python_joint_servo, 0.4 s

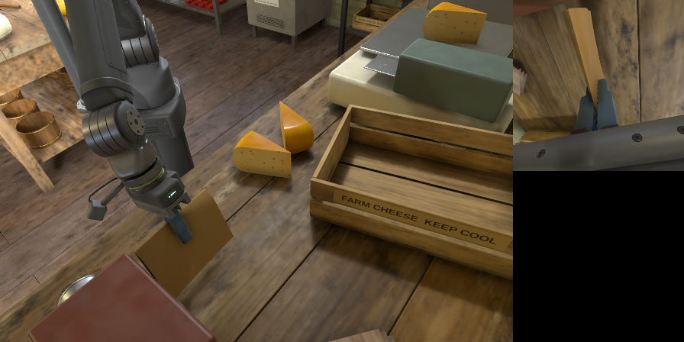R joints 81 36 92 22 37 35, 166 -565 895, 27 -24 -93, -70 62 -36, 2. Camera 312 -958 1418, 0 72 -70, 99 -8 -8
arm.servo_j([1.405, 0.634, 1.609, 0.386, 0.644, 0.613])
arm.gripper.move(0.002)

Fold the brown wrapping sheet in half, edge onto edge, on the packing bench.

arm.servo_j([1.459, 0.713, 1.728, 1.110, 0.449, -0.121])
